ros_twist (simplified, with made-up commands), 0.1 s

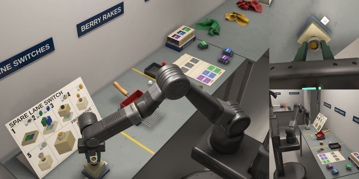R 439 512 100, -2 2 -100, -69 -72 0, 35. Base. Camera -202 979 1183, 49 -57 -66, -76 -65 0

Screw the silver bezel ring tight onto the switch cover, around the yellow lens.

twist: {linear: {x: 0.009, y: 0.009, z: 0.008}, angular: {x: 0.00, y: 0.00, z: 0.00}}
gripper: {position: 0.000}
cmd_vel: {linear: {x: 0.000, y: 0.000}, angular: {z: 0.00}}
